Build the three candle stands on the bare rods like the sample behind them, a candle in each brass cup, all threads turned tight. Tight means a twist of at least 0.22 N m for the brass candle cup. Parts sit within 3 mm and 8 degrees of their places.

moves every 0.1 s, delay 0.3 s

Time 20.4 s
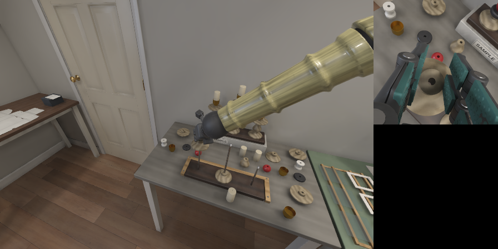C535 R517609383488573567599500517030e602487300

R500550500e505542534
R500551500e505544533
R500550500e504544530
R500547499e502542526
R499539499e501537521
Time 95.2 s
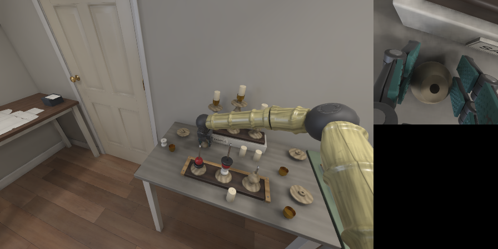C535 R533664434514591538594500465049e604561339

R516453465e531467476
R517452463e531465473
R517454461e530467471
R517454460e530469469
R518456460499499499500e529472468
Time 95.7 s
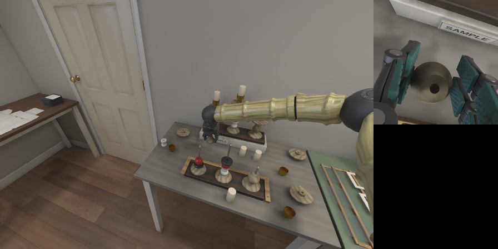C535 R539642421514591539594500465049e616547330

R519456460e528473466
R518456459499500500500e528475464
R518457459e526477463
R517460461e524479464
R515465466e520484468
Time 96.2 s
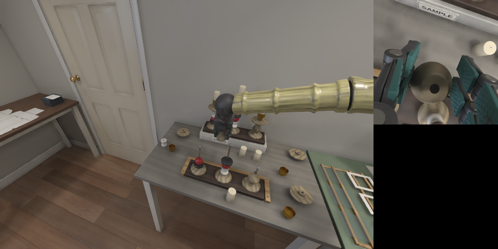C535 R548618399514591539594500466049e632530313

R511473475e515488475
R507483484e509493484
R504492493
R501498498
hold
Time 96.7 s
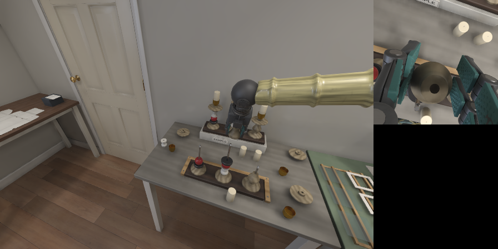C535 R556599381514591539594500466049e645520294

hold
R491501490
R483502481
R483502481e495496503
R488503487e497500503
R495507493e498502503
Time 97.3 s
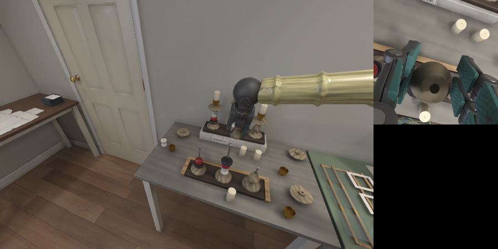C535 R555599379514591538594500466049e645519293

R498509497e499503503
R499513499e500505505
R499520500e500508507
R500534501e500514511
R500544500e499520515
